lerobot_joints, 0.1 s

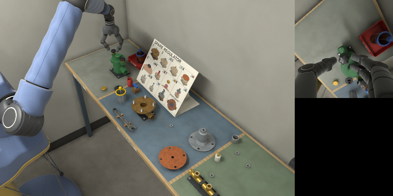R joints 132 -9 -147 80 -30 50 -125, 861 126 166, 0 -1 -100, 65 -76 0, 40, tips 0 -32 176, 15 30 178, -15 30 178. Torso joints 566. Base. Camera -140 -1196 1233, 51 52 -68, 70 -72 -2
{"j1.pos": 132.4, "j2.pos": -9.5, "j3.pos": -146.5, "j4.pos": 80.0, "j5.pos": -30.4, "j6.pos": 50.4, "j7.pos": -125.0, "grip.pos": 26, "thumb_x.pos": 0.0, "thumb_y.pos": -32.1, "thumb_z.pos": 176.5, "index_x.pos": 15.2, "index_y.pos": 30.1, "index_z.pos": 177.6, "middle_x.pos": -15.2, "middle_y.pos": 30.0, "middle_z.pos": 177.7, "t1.pos": 565.9, "forward.pos": 0.0, "left.pos": 0.0, "turn_left.pos": 0.0}

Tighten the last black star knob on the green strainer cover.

{"j1.pos": 132.6, "j2.pos": -9.6, "j3.pos": -146.8, "j4.pos": 80.2, "j5.pos": -29.7, "j6.pos": 50.3, "j7.pos": -147.5, "grip.pos": 26, "thumb_x.pos": 0.0, "thumb_y.pos": -32.1, "thumb_z.pos": 176.4, "index_x.pos": 15.2, "index_y.pos": 30.2, "index_z.pos": 177.5, "middle_x.pos": -15.2, "middle_y.pos": 30.9, "middle_z.pos": 177.6, "t1.pos": 565.5, "forward.pos": 0.1, "left.pos": 0.0, "turn_left.pos": 0.0}
